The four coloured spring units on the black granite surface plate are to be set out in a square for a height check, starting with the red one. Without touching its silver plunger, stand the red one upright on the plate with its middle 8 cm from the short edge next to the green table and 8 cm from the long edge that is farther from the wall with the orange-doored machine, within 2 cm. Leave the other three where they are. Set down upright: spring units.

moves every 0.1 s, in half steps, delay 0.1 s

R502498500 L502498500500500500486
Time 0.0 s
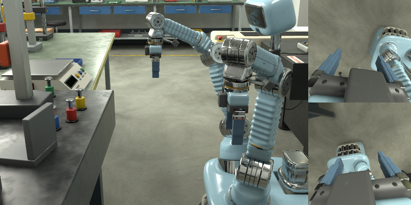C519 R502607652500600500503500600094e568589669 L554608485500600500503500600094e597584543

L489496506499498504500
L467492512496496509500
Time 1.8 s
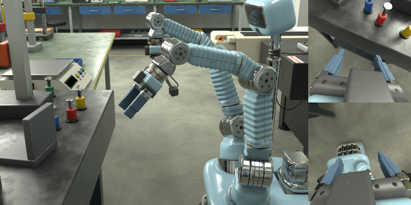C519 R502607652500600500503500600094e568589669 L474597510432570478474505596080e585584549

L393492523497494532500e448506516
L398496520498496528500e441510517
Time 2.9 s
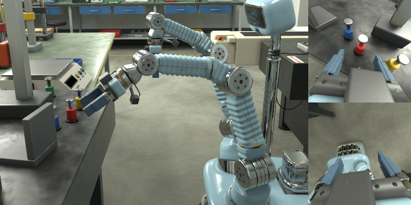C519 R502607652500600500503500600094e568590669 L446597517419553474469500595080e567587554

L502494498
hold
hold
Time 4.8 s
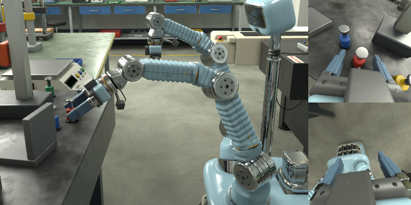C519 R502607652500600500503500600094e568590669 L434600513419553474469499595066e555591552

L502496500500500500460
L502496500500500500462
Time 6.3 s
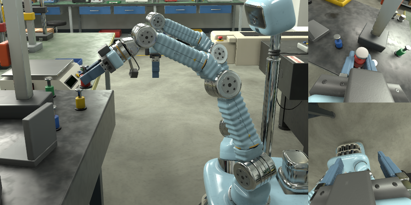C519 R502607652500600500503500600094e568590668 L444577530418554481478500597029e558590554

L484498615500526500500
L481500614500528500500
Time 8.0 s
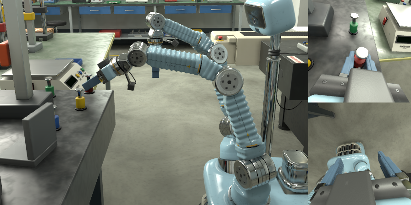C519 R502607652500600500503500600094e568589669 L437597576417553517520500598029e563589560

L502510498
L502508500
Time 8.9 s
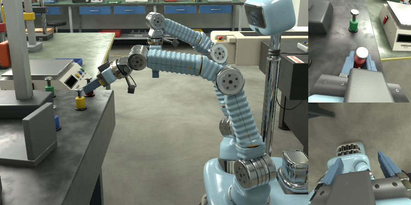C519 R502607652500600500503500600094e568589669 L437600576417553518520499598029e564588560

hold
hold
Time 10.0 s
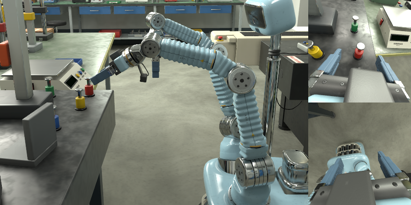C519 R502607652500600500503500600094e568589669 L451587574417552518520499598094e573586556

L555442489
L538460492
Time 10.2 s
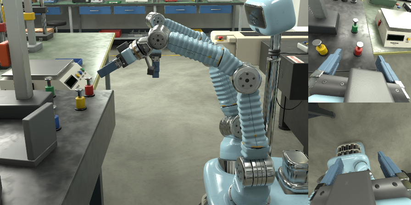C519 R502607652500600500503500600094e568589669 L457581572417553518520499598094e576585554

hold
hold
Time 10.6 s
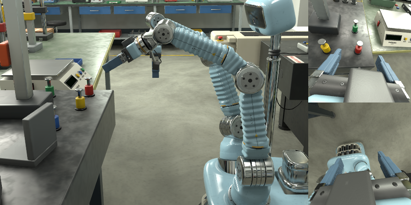C519 R501607652500600500503500600094e568589669 L460578572417553518520499598094e579584553

hold
hold
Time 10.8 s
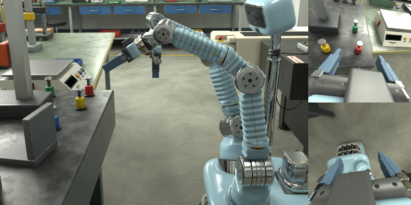C519 R502607652500600500503500600094e568589669 L460578572417553518520499598094e579584553

L502496498
hold
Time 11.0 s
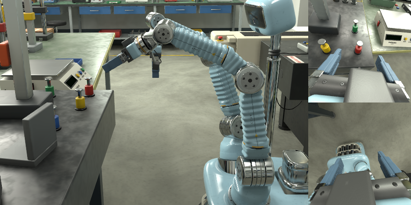C519 R502607652500600500503500600094e568589669 L460578572417553518520499598094e579584553

hold
hold
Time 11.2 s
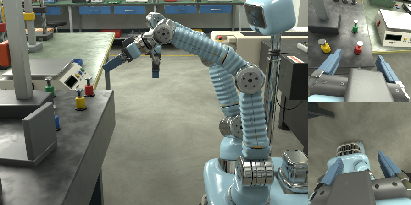C519 R502607652500600500503500600094e568589669 L460577572417553518520499598094e579584553

done
